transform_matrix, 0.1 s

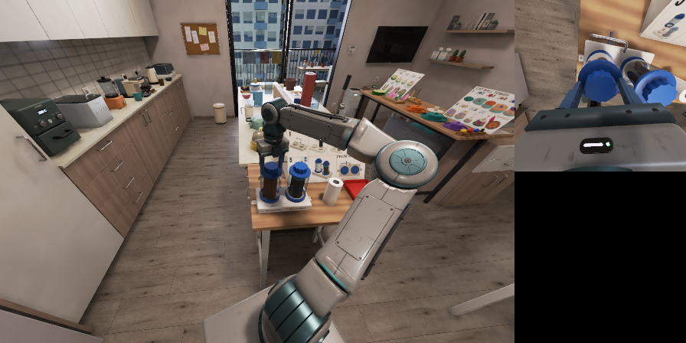R 480 -145 207, 2 -1 -100, -4 -100 1, 67. Base. Camera 3 116 623, 72 -30 -63, -39 -92 0
matrix: 0.999 -0.039 0.016 0.480 -0.039 -0.999 -0.006 -0.145 0.016 0.005 -1.000 0.207; gripper: 0.067
base: 0.000 0.000 0.000

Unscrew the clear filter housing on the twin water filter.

matrix: 0.999 -0.038 0.010 0.480 -0.038 -0.999 -0.013 -0.144 0.010 0.013 -1.000 0.210; gripper: 0.068
